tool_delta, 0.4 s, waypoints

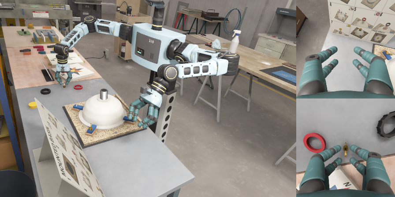R -479 671 1260, 0 100 0, -94 0 -33, 20, tips 18 -18 131, 19 18 131, -19 18 131, -19 -17 131. L 24 481 650, -42 79 -45, -73 0 69, 38, tips 18 27 131, 19 -27 131, -19 -27 131, -19 27 130. Base. Camera 712, 7 50 86, 99 -13 0

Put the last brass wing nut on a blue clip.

R504499518500500501499t500500500i500500500m500501500r500500500 L500500500500500500499t500500500i500500500m500500500r500500500 B500500500
